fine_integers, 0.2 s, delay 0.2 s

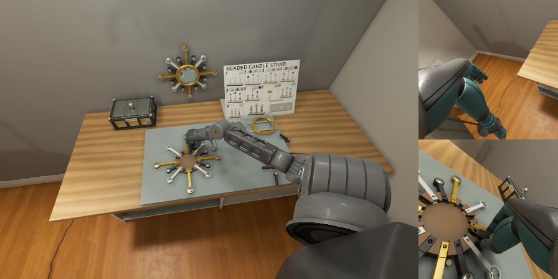R 467 -523 42, 20 -6 -98, 97 14 19, 0, tips 15 36 124, 16 57 126, 6 45 65, -10 42 57. L 548 119 442, 0 0 -100, -100 0 0, 96, tips 15 12 123, 21 -106 124, 4 -106 125, -13 -107 122. Base. Head -68 54. Camera 188 -68 815, 22 -55 -81, -93 -38 0
46664,-52319,4162,19387,22251,1257,0,1536,3630,12443,1593,5660,12598,647,4478,6483,-988,4197,5732,54808,11908,44234,22215,-22208,0,9600,1503,1196,12309,2112,-10564,12424,398,-10618,12530,-1256,-10689,12154,0,0,0,-11842,9397

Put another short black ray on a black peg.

46708,-52398,3285,20251,23114,470,32,1666,4420,12205,1714,4864,12352,644,4480,6475,-985,4159,5764,54791,11913,44233,22214,-22208,-2,9600,1502,1196,12309,2112,-10564,12424,398,-10618,12530,-1257,-10689,12154,-6,6,-3,-11839,9397
